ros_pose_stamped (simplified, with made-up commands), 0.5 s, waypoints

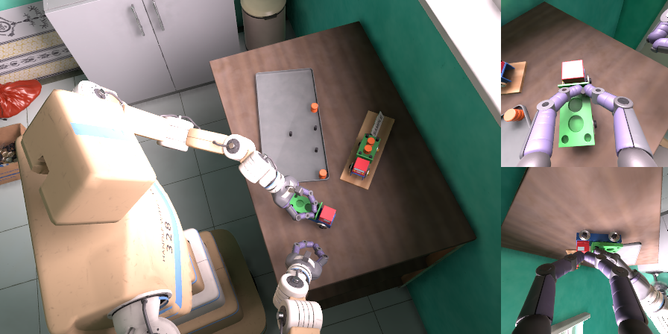R 425 -151 113, 51 49 -71, -68 73 0, 0, tips 0 -8 145, 0 6 146. L 473 -50 70, 49 -56 -67, -77 -63 -5, 0, tips 0 7 144, 0 -10 145. Base. Camera 222 -399 1257, 11 42 -90, 93 -37 -6
right_pose: {position: {x: 0.4246, y: -0.1507, z: 0.1127}, orientation: {x: -0.340, y: 0.859, z: 0.142, w: 0.355}}
right_gripper: {position: 0.0000}
right_thumb: {thumb_x: 0.0000, thumb_y: -0.0078, thumb_z: 0.1450}
right_index: {index_x: 0.0000, index_y: 0.0058, index_z: 0.1458}
left_pose: {position: {x: 0.4728, y: -0.0496, z: 0.0701}, orientation: {x: 0.821, y: -0.400, z: 0.377, w: 0.155}}
left_gripper: {position: 0.0005}
left_thumb: {thumb_x: 0.0000, thumb_y: 0.0069, thumb_z: 0.1444}
left_index: {index_x: 0.0000, index_y: -0.0102, index_z: 0.1448}
base: {forward: 0.0000, left: 0.0000, turn_left: 0.000}

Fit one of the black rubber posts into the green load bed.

right_pose: {position: {x: 0.4257, y: -0.1509, z: 0.1122}, orientation: {x: -0.340, y: 0.859, z: 0.142, w: 0.354}}
right_thumb: {thumb_x: 0.0000, thumb_y: -0.0050, thumb_z: 0.1441}
right_index: {index_x: 0.0000, index_y: 0.0018, index_z: 0.1445}
left_pose: {position: {x: 0.4661, y: -0.0416, z: 0.0828}, orientation: {x: 0.824, y: -0.401, z: 0.370, w: 0.153}}
left_gripper: {position: 0.0000}
left_thumb: {thumb_x: 0.0000, thumb_y: -0.0198, thumb_z: 0.1268}
left_index: {index_x: 0.0000, index_y: 0.0313, index_z: 0.1146}
